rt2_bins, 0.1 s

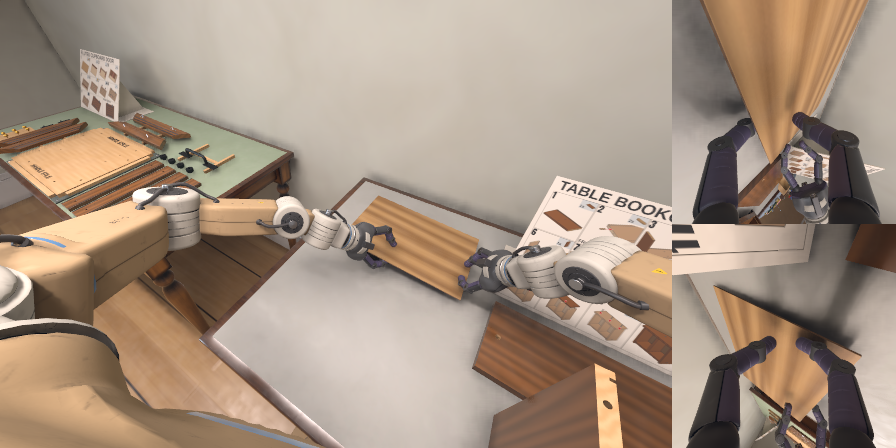R 590 -63 47, 49 34 -80, -86 6 -50, 22, tips 0 -17 146, 0 22 148. L 560 127 52, 59 -51 -62, 70 -5 71, 27, tips 0 18 146, 0 -26 147. Base. Head 28 44. Camera 96 40 586, 63 34 -70, 47 -88 0

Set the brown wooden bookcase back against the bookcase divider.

0 126 127 132 128 128 128 212 128 128 128 128 128 128 129 128 132 128 128 128 211 128 127 128 128 128 128 128 128 128 128 128
